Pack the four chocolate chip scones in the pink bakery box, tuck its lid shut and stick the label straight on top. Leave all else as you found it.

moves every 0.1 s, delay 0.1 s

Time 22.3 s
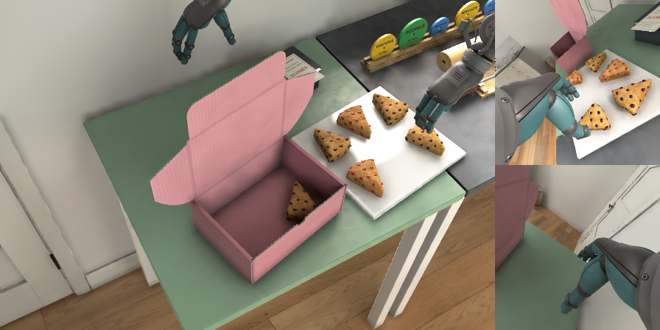C552 R484690481500600501413501450096t515488623i521606624m504606625r487607622e559674557 L610727465500600500582500557071t515496624i521410625m504410625r487409622e701665421

L500532500t500501500
L500530500
L500525500
L500520500
L500512500e496502500
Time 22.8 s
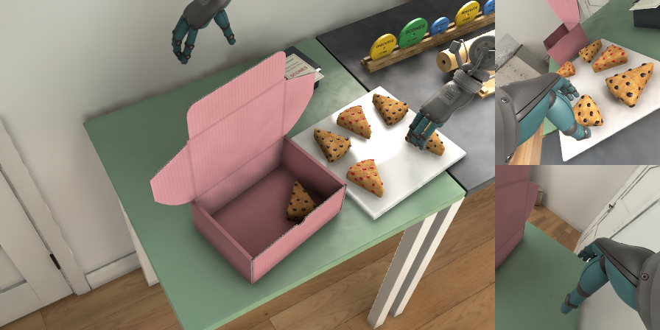C552 R484690481500600501413501450096t515488623i521606624m504606625r487607622e559674557 L610741465500600500582500557073t515497624i521410625m504409625r487408622e699667424

L500506500e496501498
L500501500
hold
hold
Lt500494500i500506500m500505500r500504500
hold
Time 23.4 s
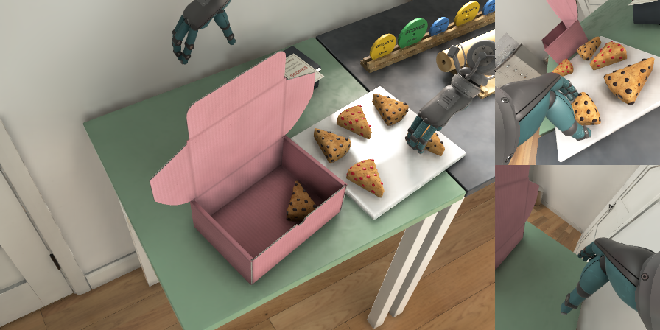C552 R484690481500600501413501450096t515488623i521606624m504606625r487607622e559674557 L610742465500600500582500557073t515497624i521410625m504409625r487408622e698667423

Lt500494500i500506500m500505500
Lt500495500i500506500m500505500r500504500
Lt500495500i500505500m500505500r500504500
Lt500495500i500505500m500505500r500504500
Lt500501500i499500500m500505500r500505500
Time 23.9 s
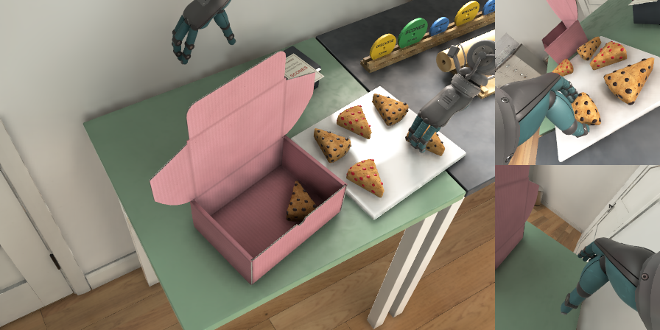C552 R484690481500600501413501450096t515488623i521606624m504606625r487607622e559674557 L610742465500600500582500557056t515489624i521419625m504418625r487415622e698667423

Lm500504500r500505500
Lm500504500r500505500
Lm500504500r500505500
Li501500500m500504500r500505500
Lm500504500r500506499
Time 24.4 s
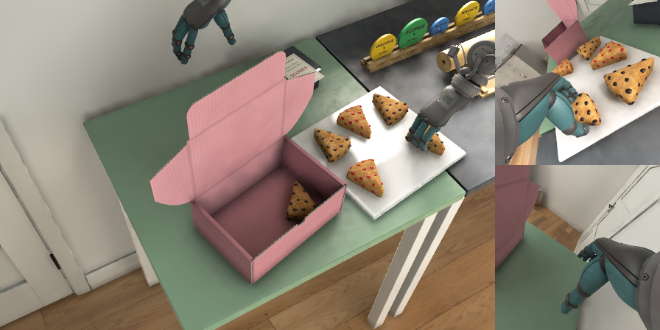C552 R484690481500600501413501450096t515488623i521606624m504606625r487607622e559674557 L610742465500600500582500557054t515490624i520418625m504424625r487422622e698667423

Lm500504500r500506499
Lm500504500r500506500
Lt500497500i500501500m500499500r500501500
Lt500492500i500504500m500499500r500499500
Lt500491500m500500499
